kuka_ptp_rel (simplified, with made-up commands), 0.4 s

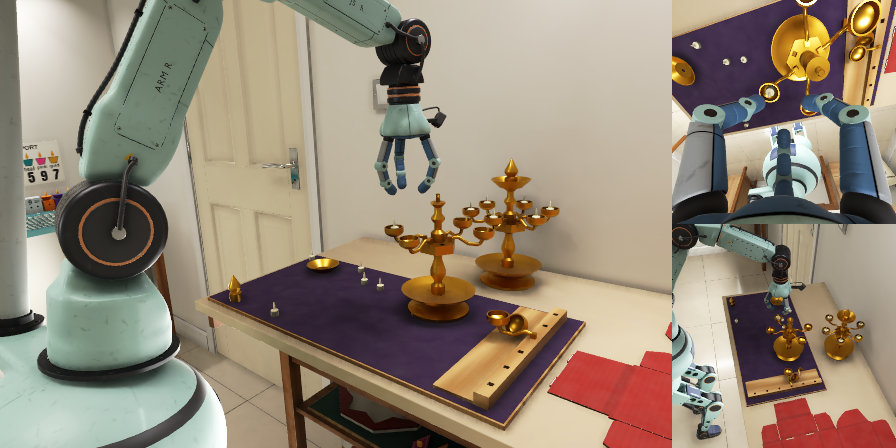R joints 19 14 91 4 66 119, 455 -153 266, 1 0 -100, -76 -65 -1, 48, tips 0 -33 147, 28 16 147, -28 16 146. Torso joints 245. Base. Camera -299 -571 418, 76 60 -25, 60 -79 -6

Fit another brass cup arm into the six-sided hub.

PTP_REL {A1 8.10, A2 3.33, A3 -3.76, A4 1.29, A5 0.68, A6 -52.96}
GRIP(50.4)
